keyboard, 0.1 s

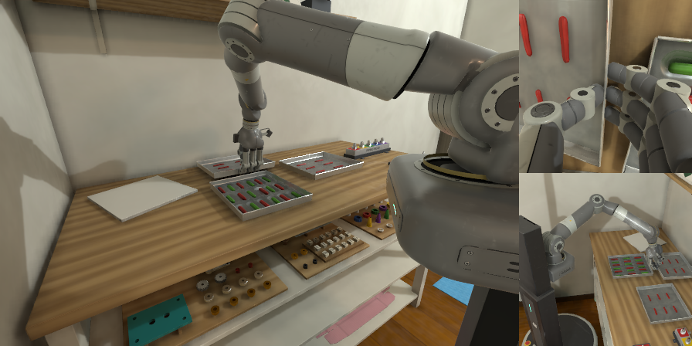R -63 292 933, -14 96 23, 48 27 -83, 0, tips 0 -12 175, 30 9 177, 0 9 177, -30 8 177. Base. Camera 332, -1 32 95, 100 3 0

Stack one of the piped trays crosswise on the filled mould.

> r8 i1 j1
